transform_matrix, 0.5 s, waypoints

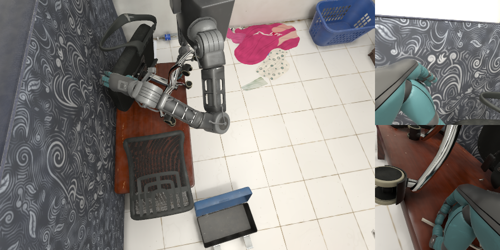R 73 -103 355, -7 14 -99, 87 49 1, 0, tips 18 37 106, 20 52 107, 6 43 68, -10 40 61. L 419 252 1070, 2 -66 -75, -89 33 -31, 96, tips 15 12 123, 21 -106 124, 4 -106 125, -13 -107 122. Base. Camera 322 795 1839, -12 -32 -94, -95 32 1
right matrix: -0.487 0.871 -0.070 0.073 0.860 0.492 0.136 -0.103 0.153 0.006 -0.988 0.355; gripper: 0.000; thumb: 0.018 0.037 0.106; index: 0.020 0.052 0.107; middle: 0.006 0.043 0.068; ring: -0.010 0.040 0.061
left matrix: -0.450 -0.893 0.020 0.419 -0.675 0.326 -0.662 0.252 0.585 -0.311 -0.749 1.070; gripper: 0.096; thumb: 0.015 0.012 0.123; index: 0.021 -0.106 0.124; middle: 0.004 -0.106 0.125; ring: -0.013 -0.107 0.122
base: 0.000 0.000 0.000

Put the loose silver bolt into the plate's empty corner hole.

right matrix: -0.494 0.866 -0.071 0.072 0.856 0.499 0.135 -0.104 0.153 0.006 -0.988 0.366; thumb: 0.018 0.039 0.104; index: 0.020 0.048 0.106; middle: 0.007 0.044 0.064; ring: -0.010 0.041 0.058
left matrix: -0.450 -0.893 0.019 0.418 -0.675 0.326 -0.662 0.252 0.585 -0.311 -0.749 1.070
